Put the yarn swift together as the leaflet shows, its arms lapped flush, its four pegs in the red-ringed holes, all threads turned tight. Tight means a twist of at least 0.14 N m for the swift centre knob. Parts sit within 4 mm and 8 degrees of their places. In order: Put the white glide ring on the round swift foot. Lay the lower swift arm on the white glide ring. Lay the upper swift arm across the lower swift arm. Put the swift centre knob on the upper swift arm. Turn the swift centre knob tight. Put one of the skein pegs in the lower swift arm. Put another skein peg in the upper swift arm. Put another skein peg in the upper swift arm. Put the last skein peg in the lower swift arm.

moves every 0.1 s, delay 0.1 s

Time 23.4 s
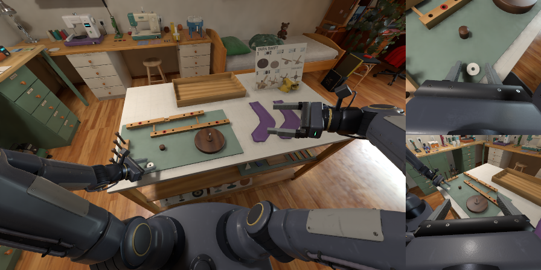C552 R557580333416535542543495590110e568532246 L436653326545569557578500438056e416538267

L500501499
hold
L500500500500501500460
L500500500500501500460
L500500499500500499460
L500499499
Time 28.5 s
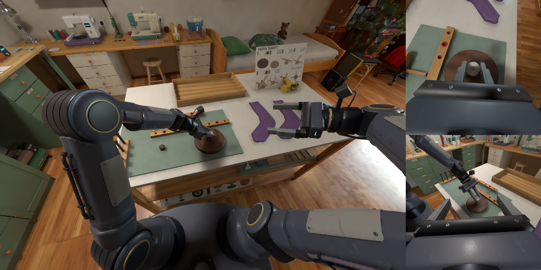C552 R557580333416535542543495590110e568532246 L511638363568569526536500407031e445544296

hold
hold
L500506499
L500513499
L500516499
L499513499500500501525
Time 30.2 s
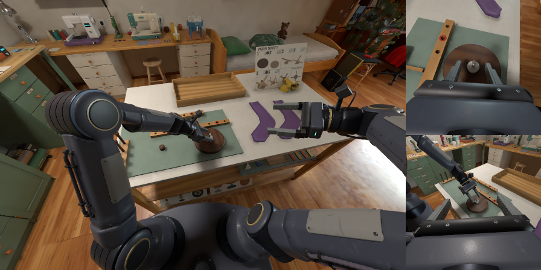C552 R557580333416535541543495590110e568532246 L508641362567569526536500407056e443546299

L462478508500501500500
L456492519500502499500
L453499524
L453500524501502499500
L453499524501502498500
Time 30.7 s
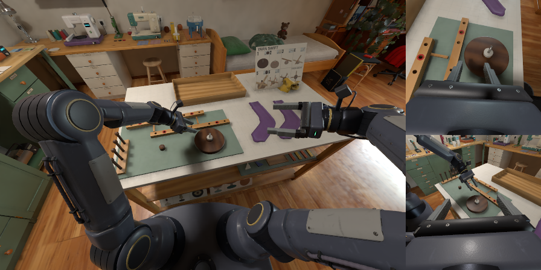C552 R557580333416535541543495590110e568532246 L486634370569569525534500406050e436544294

L453499524
L452500524500501499500
L453499524501502499500
L452499525501502499500
L452499524
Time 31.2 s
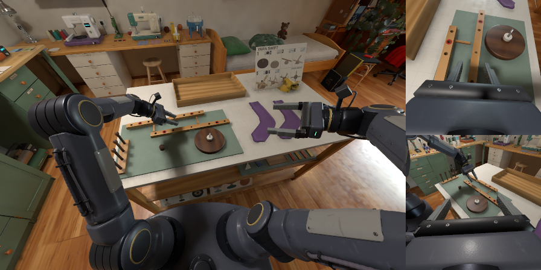C552 R557580333416535542543495590110e568532246 L461633383571567523531500405050e428552302

L453500524500501499500
L455500524501502498500
L457505524501502498500
L465509521
L482514514500501499500
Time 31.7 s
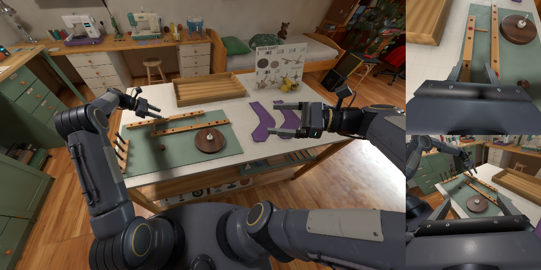C552 R557580333416535542543495590110e568532246 L437635396573565521528500404050e419568313

L496516507501501499500
L503510502
L501503500
hold
hold
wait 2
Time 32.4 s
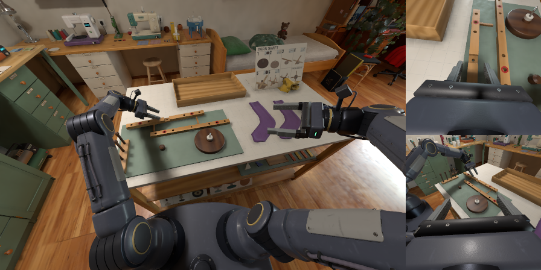C552 R557580333416535542543495590110e568532246 L435640399574564521527500404050e417576317

L501499499
hold
L501499499
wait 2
L505506500
L510513501
L511518502
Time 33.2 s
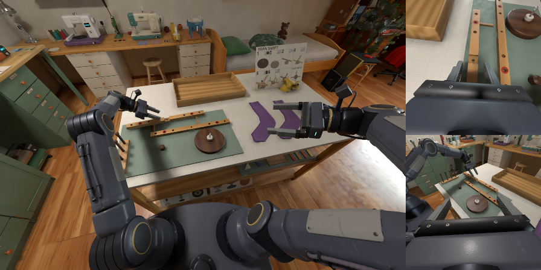C552 R557580333416535542543495590110e568532246 L436641399574564521527500404050e417576318

L508518502
L504517500
L501514499
L500508499
hold
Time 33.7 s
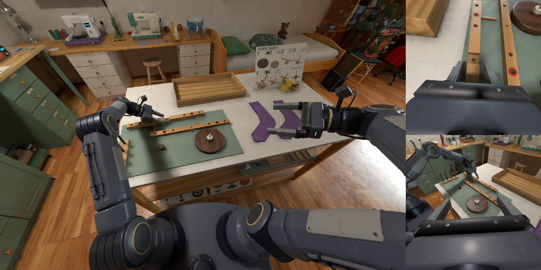C552 R557580333416535542543495590110e568532246 L439650400574564521527500404050e418580320

hold
L500499499500500500460
L500499499500500500460
L500499499500500500460
L500499499500500500460
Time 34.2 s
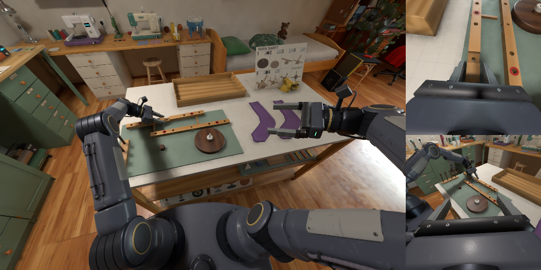C552 R557580333416535542543495590110e568532246 L439651400574564521527500404036e418581320

L500499499500500500470
hold
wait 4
L502489498e505493499
L506478496
L517469490500498500500
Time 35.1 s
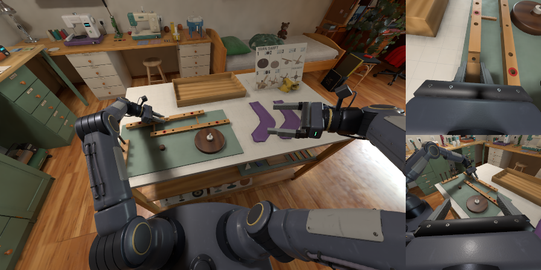C552 R557580333416535541543495590110e568533246 L440649400574564521527500404030e419580320

L529467482500497500500
L538467477500497500500
L542471475500497500500
L543479475500497499500
L546486473500497499500
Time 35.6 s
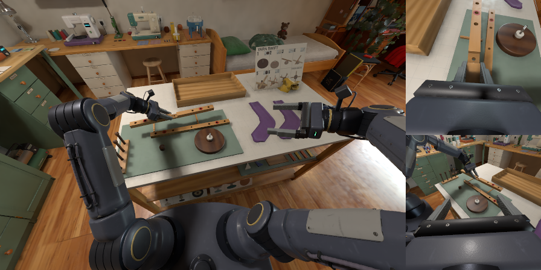C552 R557581333416535541543495590110e568532246 L457634390572564525533500406030e425560309

L547494472500497500500
L547498472500497500500
L546500472500497499500
L546500472500497499500
L545501472500497500500
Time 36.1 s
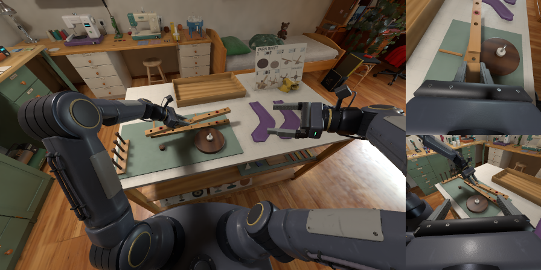C552 R557581333416535541542495590110e568532246 L482632376571564530539500408030e432547298

L541501475500498500500
L532500480500498500500
L520500487
L511499493500500499500
L504499496
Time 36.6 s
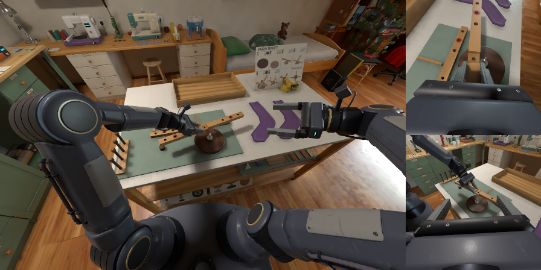C552 R557581333416535541543495590110e568532246 L499633366569565533543500410030e436543293

hold
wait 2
L500499500
L501499498e504500499
L507500492
L514501486
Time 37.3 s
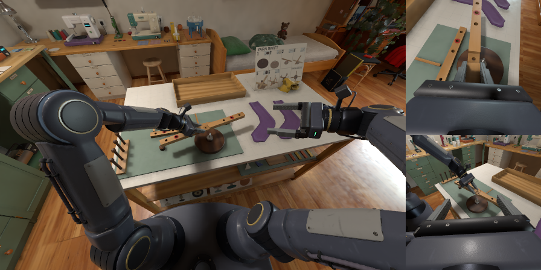C552 R557580333416535542543495590110e568532246 L500633366569564532543500410030e437543293

L514502486
L510504489
L505506493
L501507498
L499509499
